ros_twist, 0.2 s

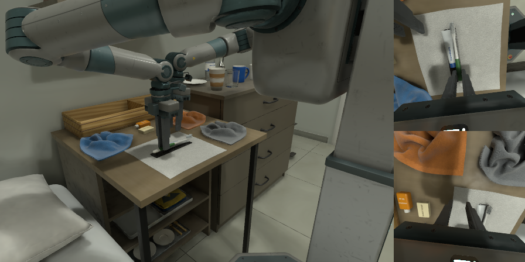R 563 -24 804, 0 10 -100, -100 0 0, 40. L 460 113 796, 0 0 -100, -100 -1 0, 15. Base. Camera -176 597 1160, 65 -67 -37, -72 -70 -1

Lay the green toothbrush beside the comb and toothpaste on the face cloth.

right_twist: {linear: {x: 0.000, y: 0.000, z: 0.000}, angular: {x: 0.00, y: 0.00, z: 0.00}}
right_gripper: {position: 0.040}
left_twist: {linear: {x: 0.000, y: -0.002, z: -0.036}, angular: {x: 0.00, y: 0.01, z: -0.02}}
left_gripper: {position: 0.013}
cmd_vel: {linear: {x: 0.000, y: 0.000}, angular: {z: 0.00}}
